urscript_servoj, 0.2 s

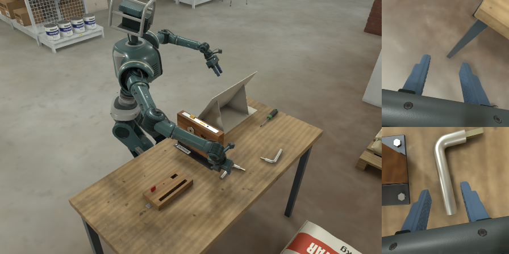R joints 68 72 -88 57 -58 62 -81, 479 -541 42, 27 34 -90, 80 -60 2, 44. L joints 49 70 -60 94 -101 47 -4, 541 378 89, 53 -24 -82, -41 -91 0, 43. Torso joints 400. Base. Camera 293 -1632 1131, 2 80 -60, 100 -2 0
servoj([1.1781, 1.2559, -1.5419, 1.0002, -1.0064, 1.0799, -1.4081]) # right
rq_move(154) # right
servoj([0.8623, 1.2291, -1.0477, 1.6388, -1.7571, 0.8217, -0.0763]) # left
rq_move(155) # left
set_torso([0.400])
set_base([0.000, 0.000, 0.0000])

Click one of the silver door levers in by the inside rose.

servoj([1.2037, 1.2214, -1.6277, 0.9834, -0.9592, 1.0272, -1.4132]) # right
servoj([0.8627, 1.2301, -1.0473, 1.6408, -1.7575, 0.8225, -0.0749]) # left
set_base([0.000, 0.000, -0.0001])
